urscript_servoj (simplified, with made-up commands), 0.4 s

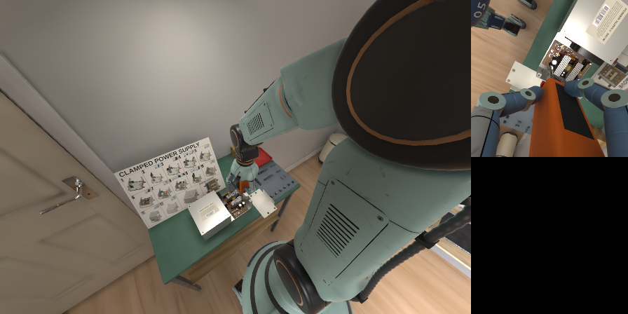R joints 10 -2 138 1 40 -10, 293 -51 248, 1 -1 -100, 100 -1 1, 34, tips 0 -16 145, 25 14 146, -26 15 145. Torso joints 317. Base. Camera 33 165 769, 56 -39 -73, -57 -82 0
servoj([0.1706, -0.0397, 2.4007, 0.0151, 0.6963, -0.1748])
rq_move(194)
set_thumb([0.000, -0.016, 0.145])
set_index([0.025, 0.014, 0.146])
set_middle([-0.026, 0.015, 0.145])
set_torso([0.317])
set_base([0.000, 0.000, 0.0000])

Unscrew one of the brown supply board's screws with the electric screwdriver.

servoj([0.1494, 0.1203, 2.5020, 0.0309, 0.4456, -0.1701])
rq_move(221)
set_thumb([0.000, 0.009, 0.130])
set_index([-0.011, -0.006, 0.121])
set_middle([0.010, -0.005, 0.122])
set_base([0.000, 0.000, 0.0003])
